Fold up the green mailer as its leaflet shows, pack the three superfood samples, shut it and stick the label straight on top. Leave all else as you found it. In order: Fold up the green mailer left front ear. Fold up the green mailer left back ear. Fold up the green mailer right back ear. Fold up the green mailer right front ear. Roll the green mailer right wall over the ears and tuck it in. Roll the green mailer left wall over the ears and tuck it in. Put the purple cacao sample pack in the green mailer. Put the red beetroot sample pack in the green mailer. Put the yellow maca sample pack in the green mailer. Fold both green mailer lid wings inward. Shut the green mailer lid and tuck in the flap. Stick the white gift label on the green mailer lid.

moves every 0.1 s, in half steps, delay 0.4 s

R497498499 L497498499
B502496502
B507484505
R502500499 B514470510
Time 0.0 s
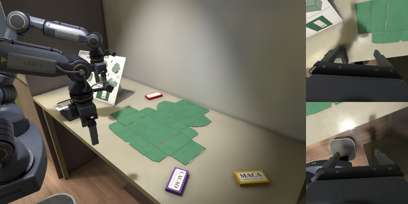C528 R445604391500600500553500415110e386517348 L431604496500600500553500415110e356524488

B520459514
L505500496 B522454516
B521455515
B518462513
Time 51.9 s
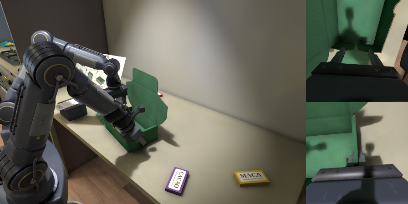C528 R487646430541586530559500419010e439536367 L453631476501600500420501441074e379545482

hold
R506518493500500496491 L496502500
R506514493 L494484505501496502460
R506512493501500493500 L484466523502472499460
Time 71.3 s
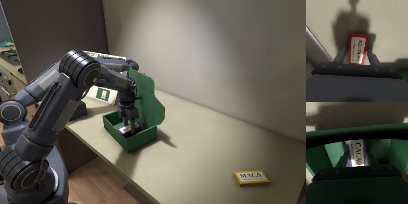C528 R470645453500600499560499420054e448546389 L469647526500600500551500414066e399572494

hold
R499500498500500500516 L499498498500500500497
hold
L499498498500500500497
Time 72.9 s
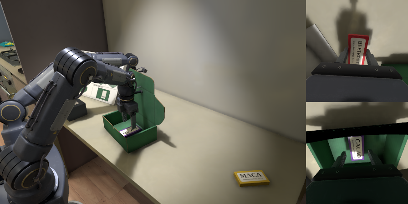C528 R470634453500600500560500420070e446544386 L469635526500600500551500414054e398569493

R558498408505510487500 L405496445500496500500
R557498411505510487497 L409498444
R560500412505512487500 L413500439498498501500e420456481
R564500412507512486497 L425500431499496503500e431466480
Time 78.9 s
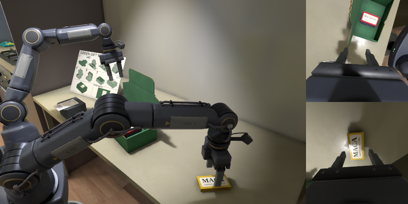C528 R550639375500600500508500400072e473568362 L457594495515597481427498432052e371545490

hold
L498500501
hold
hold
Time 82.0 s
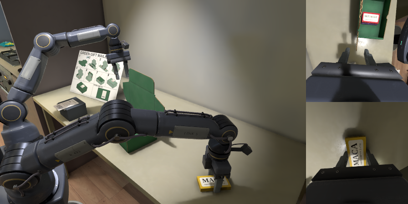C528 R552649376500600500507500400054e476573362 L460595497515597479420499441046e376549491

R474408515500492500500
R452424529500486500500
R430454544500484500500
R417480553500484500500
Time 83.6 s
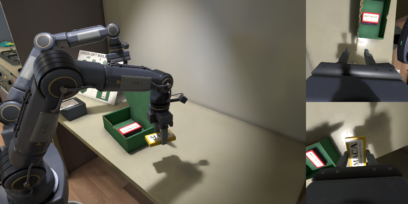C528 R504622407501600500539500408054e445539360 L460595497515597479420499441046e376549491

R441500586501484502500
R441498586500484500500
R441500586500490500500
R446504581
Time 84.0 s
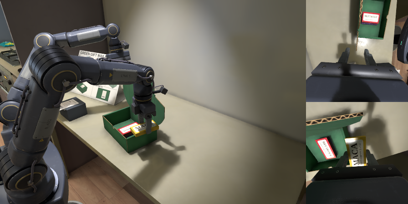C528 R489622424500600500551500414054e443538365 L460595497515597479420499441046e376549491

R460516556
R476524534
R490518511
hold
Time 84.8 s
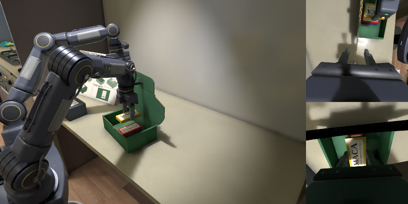C528 R470626453500600499559500420054e444542383 L460595498515597479420499441046e376549491

hold
R501498497
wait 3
R495520503500498500500
R494542505
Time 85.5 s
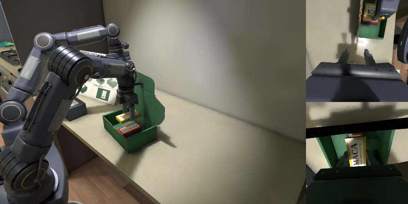C528 R470626452500600500559500420054e445542383 L460595498515597479420499441046e376549491

R495550504
R498544501
R499536498
R499528498
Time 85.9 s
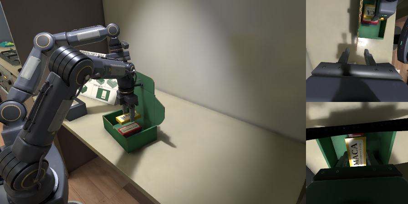C528 R470631453499600500560500420054e445543384 L460595498515597479420499441046e376549491

R499516498
R497508499502500499516
hold
hold
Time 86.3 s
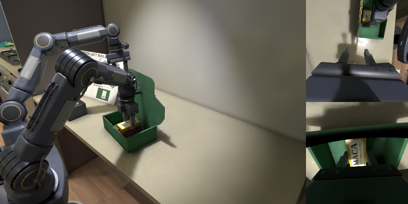C528 R470638453500600500560500420054e447545387 L460595498515597479420499441046e376549491

R500498500
hold
hold
R499496498
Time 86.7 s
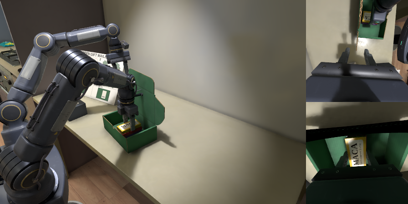C528 R470640453500600500560500420061e447545387 L460595498515597479420499441046e376549491

R499476498
R499450498
R501428493
R507418486500496500497
R518418472500478500500
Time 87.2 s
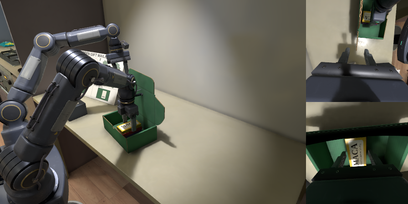C528 R470640453500600500560500420070e447545387 L460595498515597479420499441046e376549491

R530426457500460500500
R538436444502446499500
R541444438502438499500
R541448438502436499497
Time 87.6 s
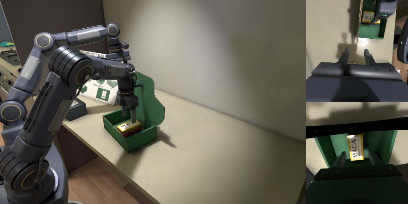C528 R471626452500600501561500421070e444541382 L460595498515597479420499441046e376549491

R543448437502434499500
R541448438502434499497
R545446441502434499500
R553450453502434499497
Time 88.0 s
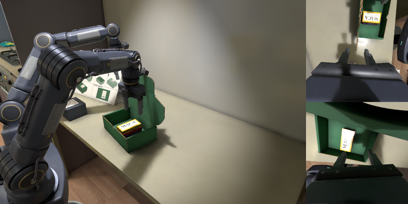C528 R479612441500600502586501449067e444539371 L460595498515597479420499441046e376549491

R563460470500436500500
R569480505502436499497
R569496534502436499500
R556504542502446499497
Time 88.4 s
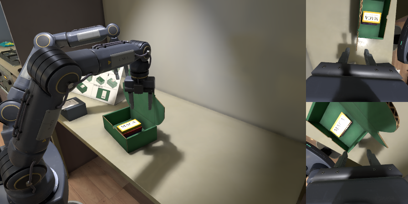C528 R489600428499600504600501497061e443538362 L460595497515597479420499441046e376549491

R536506534502460499500
R517502516501478497497
R503500505
R498498501500500500497
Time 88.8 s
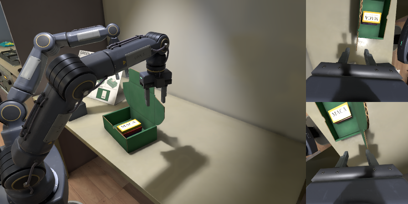C528 R505595429497600504587501549052e455547371 L460595498515597479420500441046e376549491

R497500499500500500500
R499502498500500500480 L499502498499500498480
R499508494 L498510496
R498520492500502500484 L498520496500500500470
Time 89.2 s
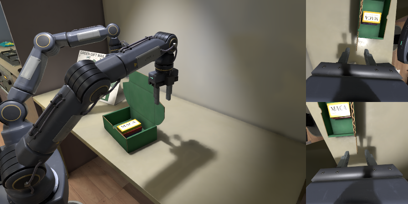C528 R509596432497600504580500560046e457549374 L460595497515597479420500441046e376549491

R497530495 L502528495e501508511
R497532499502500499497 L503530492500500500471
R496526502 L502526495
R496518502499500498487 L500518496500500500487
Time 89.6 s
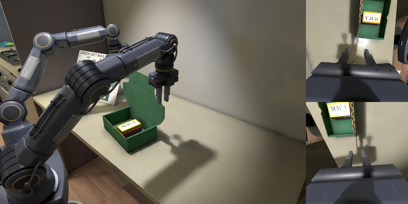C528 R509597432496600504580501560026e458549373 L460596497515596479420500441046e375548491

R497508499 L498510496
R497502499500500500500
L499502498
R497502499500504500500 L498502496500496500500
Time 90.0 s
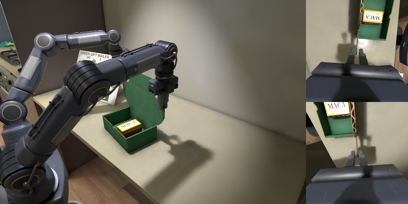C528 R509603431496600504580500560013e458549371 L461602496515597479420500441013e375549493

R488502494500524500500 L491502491500476500500
R480502490500546500500 L485502483500454500500
R472502489500560500500 L482502475500440500500
R467502491500570500500e476480478 L482502471500430500500
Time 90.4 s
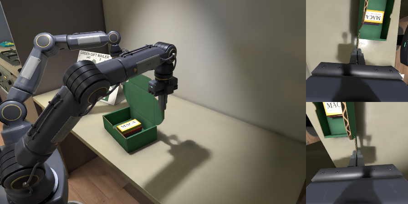C528 R509604431497600504580500559002e458549371 L461603496516597479420500440002e374549493

R462504494504574498500e468476475 L483504464501426497500
R460506495506574495500 L484506461502426495500
R456508496510574493500 L484508457504428489500
R455510499514572491500 L486510456505428487500
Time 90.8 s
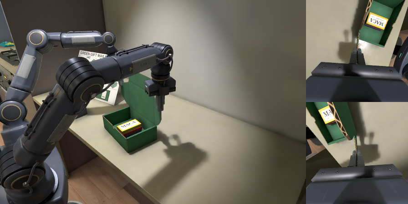C528 R504604429499600505596500527002e453544367 L458603493523596486446501416002e366542488

R456512501515568490500 L488512457503432483500
R460514504518566491500 L491514458502436481500
R465514506521560492500 L493514461501442479500
R467516505523556489500 L494516465502446477500
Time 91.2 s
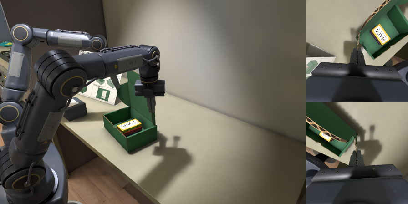C528 R496605428508599509596495472002e442538360 L454604484532595505500505400002e357535478

R470518503525546488500 L493518468503456474500
R473520499524536486500 L490520474504466471500
R477522493524522480500 L485524478510478471500
R481526487522508476500 L480528485518492472500
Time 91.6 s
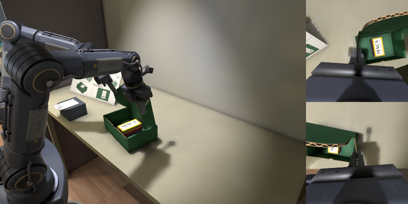C528 R488607429520597516575496434002e435534356 L453606477539589523542505409002e355532472

R483528484522502472500 L478530486520498473500
R486528485520502473500 L480530490520498473500
R488526488517502476500 L485528492515498475500
R491522491515502480500 L488526494512498479500
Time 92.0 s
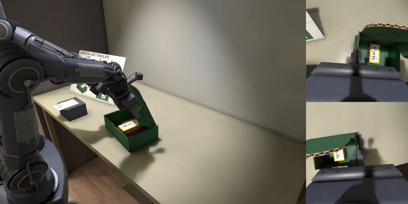C528 R482613429539587528555502417002e425532347 L451612471552575541564498423002e354530464

R492520493514502482500 L489524496513498481500
R494522492514500482500 L489522496514500482500
R496518495510498484500 L490518498513500485500
R497508499 L494510501
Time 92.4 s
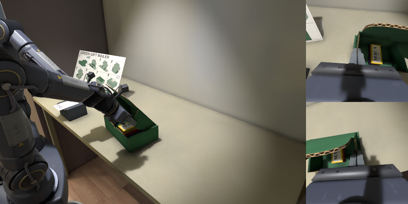C528 R479618427554575539556504417002e422531344 L448617468564559549563496422002e357529460

hold
hold
hold
R499498498503500501512
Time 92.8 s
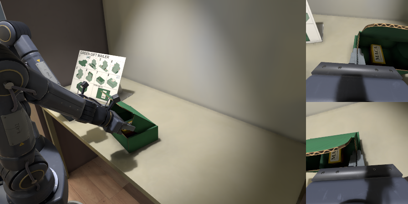C528 R478623426563562546557503418002e423531346 L446622467571545554562497422002e366531456

hold
R499498498500502500500
hold
hold
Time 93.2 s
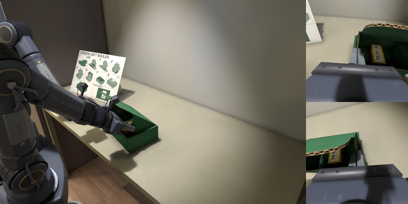C528 R478623426563562547557504418002e423531346 L446622467571544554562497422002e366531456

L497500499499500498500
R496496500
R485484492
R469468482
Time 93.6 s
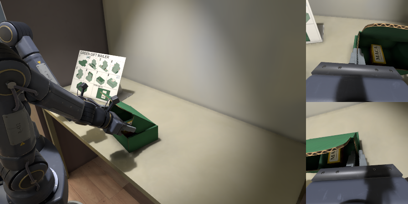C528 R478623425563562546557503418014e423531346 L446622467571544555562497422002e367531456

R456448477
R448434474
R452436479492492502500
R462446489482482504500
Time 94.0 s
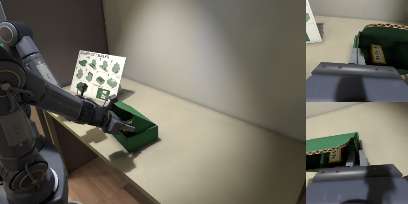C528 R475620424563562547557504418014e419531341 L446622467571544555562496422002e367531455

R470454497478478506500e490522456 L498498501
R470450501475474508540e510520464
R468434513467464509540e523508489
R477424531459454511540
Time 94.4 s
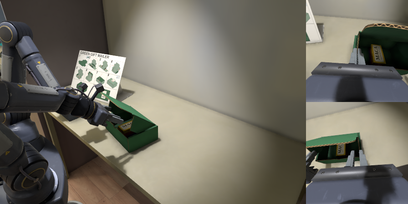C528 R466608419561564547560501420014e409535327 L446622467571544555562496422002e367531456

R499434554455450513540
R525458570455452513540
R542480580455452513539
R544502570456452510500
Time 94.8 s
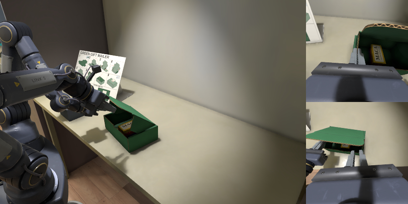C528 R460595421546577544577489438019e409538321 L446622467571544555562496422002e366531456

R534524544456450510500
R517536516464458508500
R504530503483476501500
R494522496499492494500
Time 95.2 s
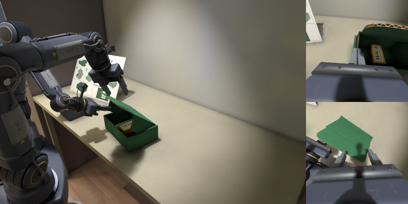C528 R466587436524593527595483475077e419531344 L446622467571544555562496422002e366531456

R487520491508500489500
R485524487509502487500
R488528488509502487500
R489532492509500487500
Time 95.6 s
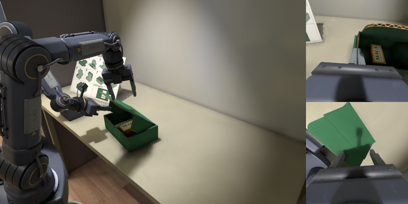C528 R469595440516598512599484503080e426530362 L446622468571544555562496422002e366531456

R494534496509500487500
R499530498507500488500
R499512498
R500490500500500500500
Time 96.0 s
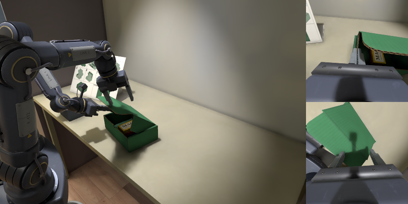C528 R467599438524595518597476501080e423530357 L446623467571544555562496422002e367531455

R504464503494500507500
R504448503492500511500
R494454496493500508500
R482474486495500504500
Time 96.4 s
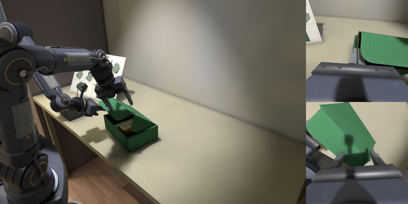C528 R466603437529593522595470500080e422530353 L446622468571544555562496422002e367531455

R479502483501500497500
R482522486508500489500 L497500499500500500512
R484530490514500482500
R487528491515500480500
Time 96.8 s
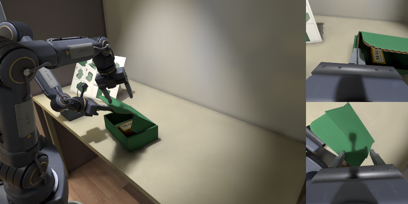C528 R466595437523596518597476502080e423530355 L446622468571544554562496422002e366531456

R491516495509500487500 L499498498
hold
hold
hold
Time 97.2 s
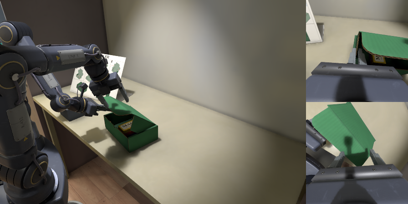C528 R462599434532592524595467500080e420530348 L446623468571544555562497422014e367531456

hold
L482490495502502499500
L465480492502502504500
R497500499 L455474508494502516500
L453472527486504531486
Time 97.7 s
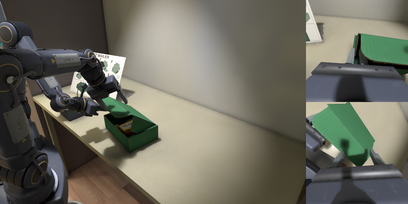C528 R462601434535590526593464499080e419531345 L446622467571544555562496422014e366531456

L467472538484508536500
L487472537486512536500
L499472540488512539500
L515478537493518541500
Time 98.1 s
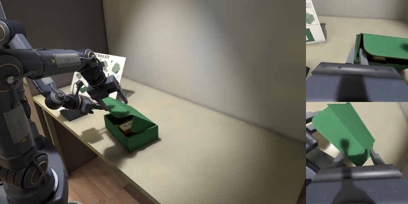C528 R462601434535590526593464499080e419531346 L440619467569549553561499421014e357529459

L535486532496528542500
L543492530496532542500
L555498527495538545500
L572508526493548550500e617524531
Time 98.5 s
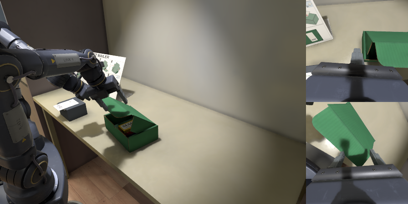C528 R462601434535590526593464499080e419531345 L437612477554574540553507416000e339530467

L585516521490554549500
L594522511484562536500
L600524497476570525500
L601526483471574514500
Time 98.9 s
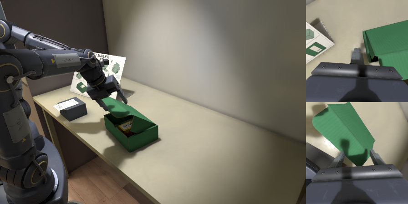C528 R462601434535590526593464499080e419531345 L446611483538588528530516406000e351531469

L597530467469578506500
L587542450471578494500
L569556436474570483500
L545556436482552480500
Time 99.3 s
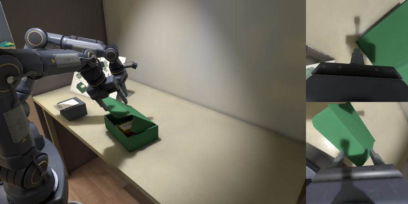C528 R462601434535590526593464499080e419531345 L469617485515599499474503404000e386548480

L523552447492532484500
L508534465499516489500
L499514485
hold
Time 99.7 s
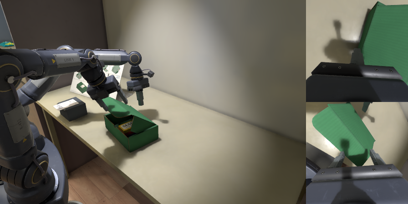C528 R462601434535590526593464499080e419531345 L485626475511596473431488429000e401564484

L498498501500500500500
L498498501
hold
R497504504502496495500 L497498499
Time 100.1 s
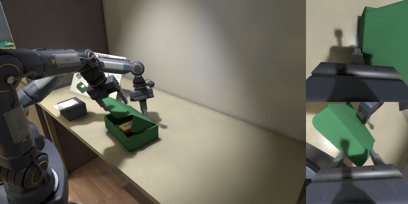C528 R462601434535590526593464499080e419531345 L488634467513594468419491442000e403567485

R494514507507490481500 L492498497
R493522512505480473500 L491498495500498500500
R494528516498470472500
R500530522490462474500
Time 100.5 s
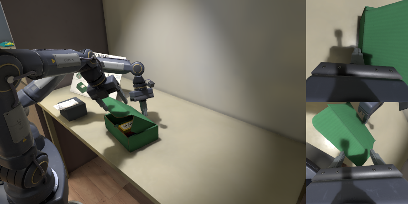C528 R462601434535590527593464499080e419531345 L488634467513594467419491442000e403567485

R505530529481460483500
R511532532472460493500
R513532532468460502500
R514532529468468513500
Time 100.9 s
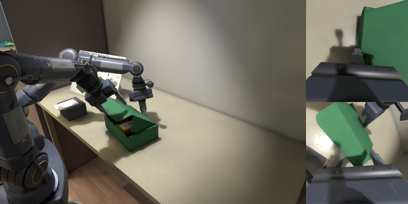C528 R461605436544583533586450512080e419531344 L488634467514594468420492441000e402566485

R518530525472484525500
R519530517478496528500
R517530512480500527500
R511528508485500520500
